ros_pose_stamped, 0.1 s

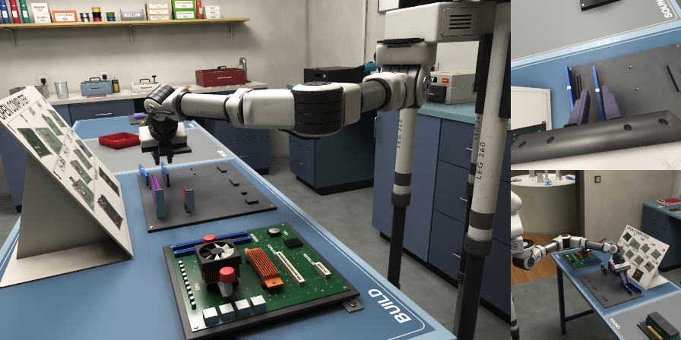R 825 -196 61, 8 -66 -75, -99 -11 0, 22. Base. Camera 805 848 335, -21 -93 -30, -97 23 -5
pose: {position: {x: 0.8252, y: -0.1959, z: 0.0606}, orientation: {x: 0.698, y: -0.623, z: 0.265, w: 0.235}}
gripper: {position: 0.0221}
base: {forward: 0.0000, left: 0.0000, turn_left: 0.000}

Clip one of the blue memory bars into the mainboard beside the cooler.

pose: {position: {x: 0.8256, y: -0.1981, z: 0.0586}, orientation: {x: 0.692, y: -0.629, z: 0.263, w: 0.237}}
